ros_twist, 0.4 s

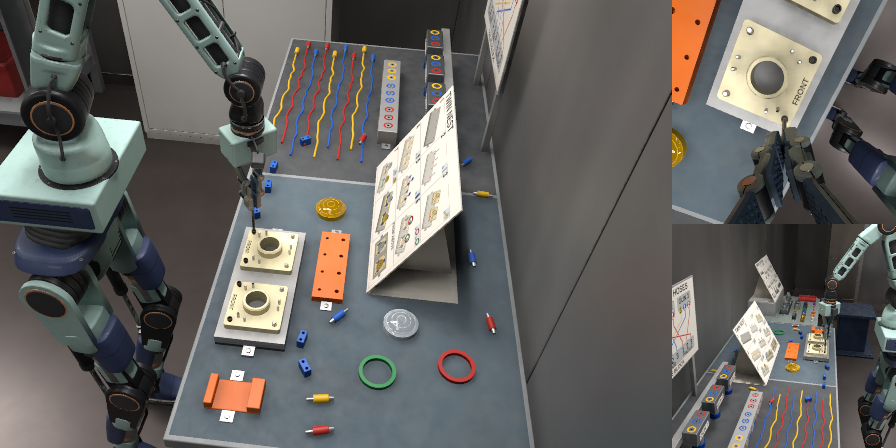R 364 36 142, 0 0 -100, -77 -63 0, 4. Base. Camera 589 -889 1001, -4 71 -70, 99 9 4

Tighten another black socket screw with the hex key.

twist: {linear: {x: -0.001, y: -0.001, z: -0.020}, angular: {x: -0.02, y: 0.01, z: -0.15}}
gripper: {position: 0.000}
cmd_vel: {linear: {x: 0.000, y: 0.000}, angular: {z: 0.000}}
